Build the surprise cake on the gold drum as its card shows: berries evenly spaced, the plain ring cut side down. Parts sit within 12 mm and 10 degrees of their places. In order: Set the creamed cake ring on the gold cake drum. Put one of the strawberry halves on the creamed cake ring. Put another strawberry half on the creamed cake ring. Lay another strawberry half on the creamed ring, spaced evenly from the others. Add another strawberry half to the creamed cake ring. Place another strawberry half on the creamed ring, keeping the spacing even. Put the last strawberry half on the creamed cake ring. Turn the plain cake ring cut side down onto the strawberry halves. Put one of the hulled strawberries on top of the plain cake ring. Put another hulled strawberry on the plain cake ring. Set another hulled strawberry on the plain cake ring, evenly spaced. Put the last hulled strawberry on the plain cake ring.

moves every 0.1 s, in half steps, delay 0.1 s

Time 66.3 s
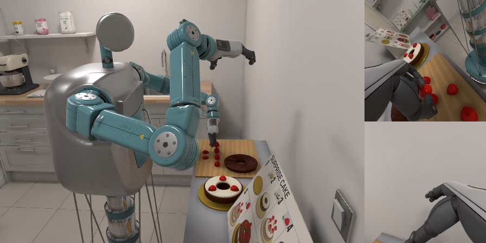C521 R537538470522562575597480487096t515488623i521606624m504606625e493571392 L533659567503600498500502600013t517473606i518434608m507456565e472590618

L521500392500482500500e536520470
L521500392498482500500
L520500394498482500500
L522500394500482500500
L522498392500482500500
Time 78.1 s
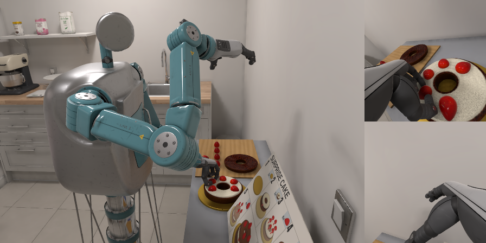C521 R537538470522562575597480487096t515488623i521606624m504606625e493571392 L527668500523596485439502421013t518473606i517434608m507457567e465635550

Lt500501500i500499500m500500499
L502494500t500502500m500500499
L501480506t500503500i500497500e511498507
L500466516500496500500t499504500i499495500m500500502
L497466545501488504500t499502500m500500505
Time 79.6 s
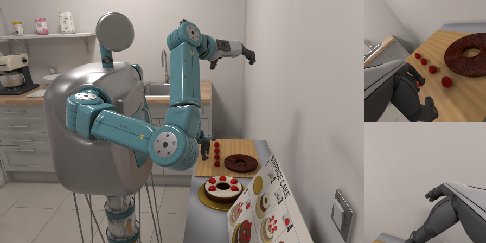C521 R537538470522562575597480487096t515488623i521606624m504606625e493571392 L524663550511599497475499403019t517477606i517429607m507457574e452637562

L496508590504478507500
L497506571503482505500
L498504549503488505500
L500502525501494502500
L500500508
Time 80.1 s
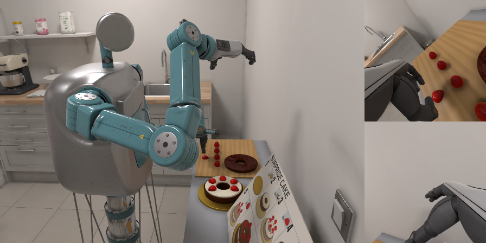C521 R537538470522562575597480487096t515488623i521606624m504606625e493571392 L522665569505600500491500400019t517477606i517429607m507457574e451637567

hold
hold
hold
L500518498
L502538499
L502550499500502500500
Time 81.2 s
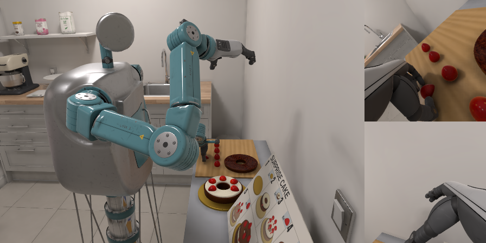C521 R537538470522562575597480487096t515488623i521606624m504606625e493571392 L523677569505600500490501400019t516477606i517429607m507457574e448637566

L500504500
Li500500501
hold
Lt501495501i500504501
L500502500t501495500
Li500505500
Li501505500
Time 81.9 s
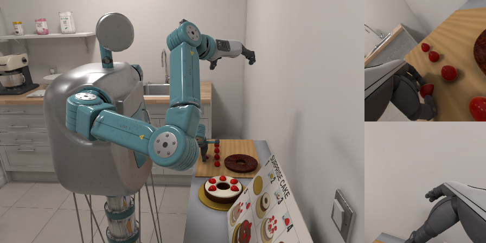C521 R537538470522562575597480487096t515488623i521606624m504606625e493571392 L523677569506600500490501400014t517474606i517432608m507457574e448637566

Lt500502500i500501500
Lt500500499i500502499m500500499
Lt500499499i500503499m500500497
Lt500497499
Lm500500497
Li501504499m500500497
Lm500500497
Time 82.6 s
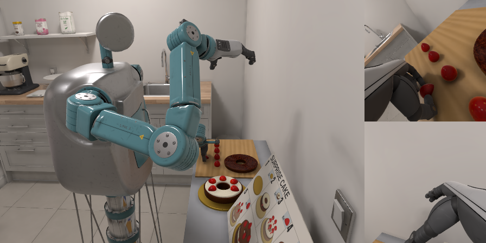C521 R537538470522562575597480487096t515488623i521606624m504606625e493571392 L523677569506600500490501400013t517473606i517434607m507457571e448637566

L500500500m500500497
L500498500
Lm500500497
L500488498
L501472496
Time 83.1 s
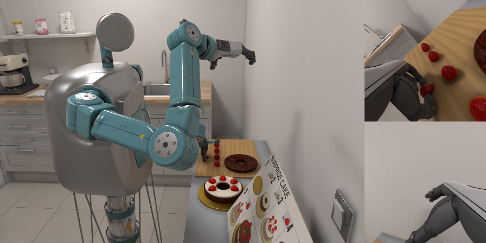C521 R537538470522562575597480487096t515488623i521606624m504606625e493571392 L523677569505600500490500400013t517473606i518434608m507457567e448637566

L502456492500510500500t500498499m500499499
L501444486502522500500
L503442472502532500500
L507444456500536500500
L508456442500538502500
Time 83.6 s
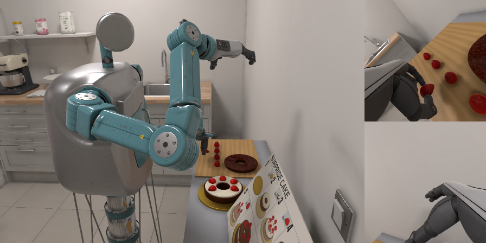C521 R537538470522562575597480487096t515488623i521606624m504606625e493571392 L523666566505600500476501403013t517473606i518434608m507456565e449637568

L509474430500538502500
L509488424500538500500
L511496422498538500500
L511500422498538500500
L509500422500538500500
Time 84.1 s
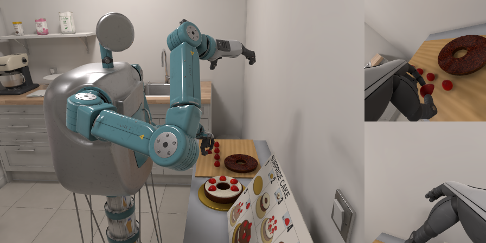C521 R537538470522562575597480487096t515488623i521606624m504606625e493571392 L526659548505600498444501417013t517473606i518434608m507456565e452637566

L509500422500538500500
L510500424498538501500
L510500424498538501500e521496489
L511500422498538500500
L511502422500538500500
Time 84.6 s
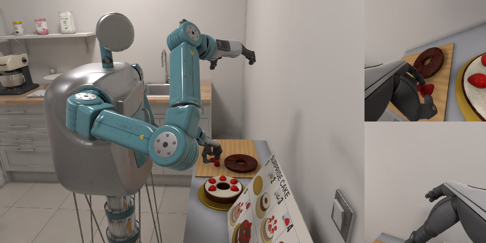C521 R537538470522562575597480487096t515488623i521606624m504606625e493571392 L529659525503600497417500444013t517473606i518434608m507456565e458636560

L509500422500540500500
L509500422498540500500
L510500424498538500500
L510500424498538500500
L511500422498538500500e532490479
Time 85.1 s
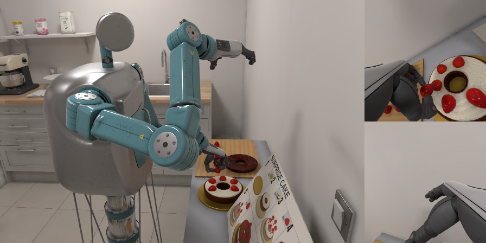C521 R537538470522562575597480487096t515488623i521606624m504606625e493571392 L532659506502600496404501473013t517473606i518434608m507456565e463635556

L511504422500538500500e534490480
L509510424500538500500e530488477
L509518432498536501500
L508528444498532501500
L505534462498522500500
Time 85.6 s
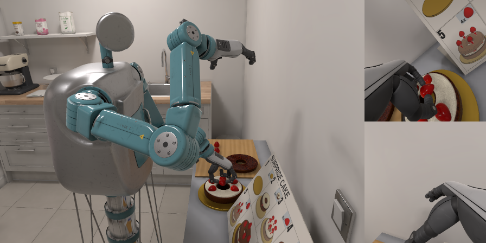C521 R537538470522562575597480487096t515488623i521606624m504606625e493571392 L534661486500600496400500508013t517473606i518434608m507456565e471632550

L501534480498510500500
L500524492
hold
L500502502500500500500
hold
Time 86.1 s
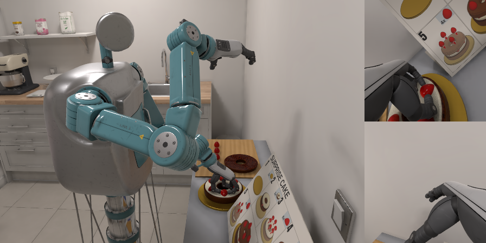C521 R537538470522562575597480487096t515488623i521606624m504606625e493571392 L535668481499600495402500518013t517473606i518434608m507456565e472632548

hold
L500500500t501498499i500503499
L500494500t500499500i500501500
L500476500t500501500i500499500
L500456500t499502500i500498500
L500446498t499503500i500497500
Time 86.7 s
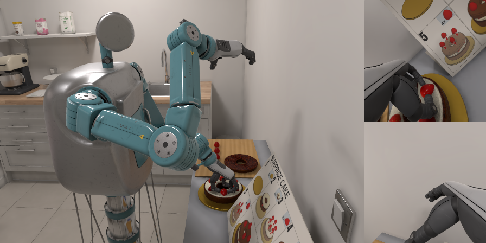C521 R537538470522562575597480487096t515488623i521606624m504606625e493571392 L535665481499600495402500518013t517473606i518434608m507456565e472632548

L500450498t499503500i499496500m500501504
L500468500t500502500m500500506
Lm500501507
Lm500500505
Lm500500504
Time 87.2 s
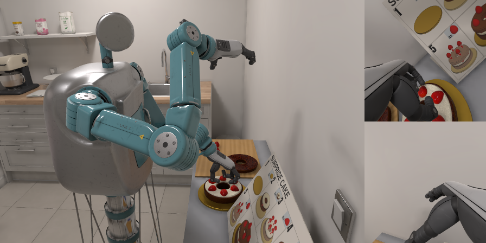C521 R537538470522562575597480487096t515488623i521606624m504606625e493571392 L535656481499600495402500518018t517477606i517429608m507456570e474631547

hold
Lt500501501i500499502
Lt501506509i499492511m499499512
Lt502518517i501479517m498486535
Lt499527516i502474514m498463547
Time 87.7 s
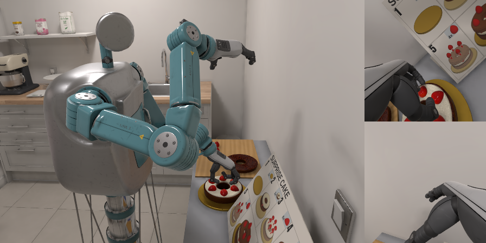C521 R537538470522562575597480487096t515488623i521606624m504606625e493571392 L535656481499600495402500518025t517480612i516424616m506457581e474631547

Lt500528507i504478505m499443537
Lt497518500i503490500m500457517
Lt498509498i503493499m500475502
Lm500487499
Lm500492499
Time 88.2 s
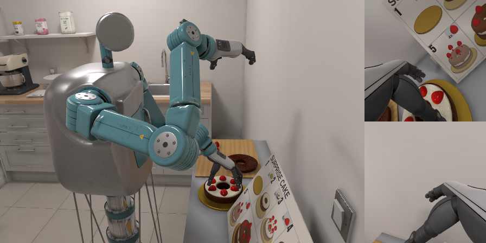C521 R537538470522562575597480487096t515488623i521606624m504606625e493571392 L535656481499600495402500518096t515511623i520395624m504400626e474631547

hold
R500502502500498500500
R501506506498492500500e493492488
R499512512498484501500e481478470
R499518512500480502500e468470455
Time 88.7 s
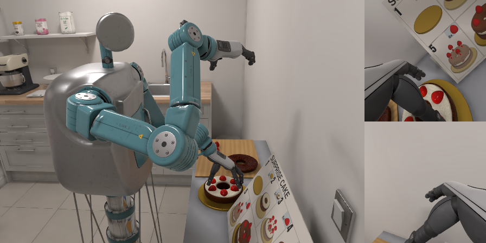C521 R537539471519562576598480491096t515488623i521606624m504606625e492571391 L535656481499600495402500518096t515512623i521396625m504394625e474631547

R501522504503478503500e458470446
R506520493509480504500e450466444
R513512481517486506500e450472451
R514504475519492507500e456478460
R512502476516498504500e467486473
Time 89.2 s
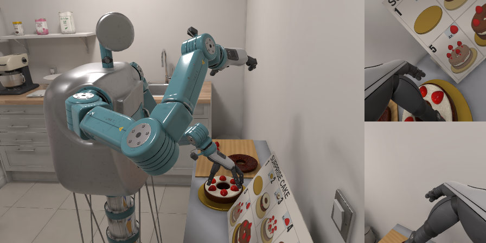C521 R538543470504557582599484506096t515488623i521606624m504606625e482563378 L535656481499600495402500518096t515512623i521396625m504394625e474631547

R508498485e481492485
R503500495502500500500e493498494
R500500500
hold
hold
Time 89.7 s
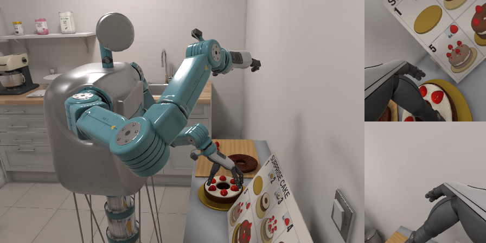C521 R539543467503552585599485506096t515488623i521606624m504606625e477561374 L535656481499600495402500518096t515512623i521396625m504394625e474631547

hold
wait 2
R500514502503498495500t500504501i500496501m500496500 L507500520500504500500t500491501i500505500m500505500e506498524
R501532502507498489500t500510501i500490501m500490500 L512500544498508500500t500486501i500510500m500511500e517494558
R503550505510498484500t500510501i500488501m500488500 L520502571496512499500t500485501i500511500m500513500e516492586
R502564507513496481500t500512500i500488500m500488500 L523504590496514499500t500493500i500507499m500513500e500494593
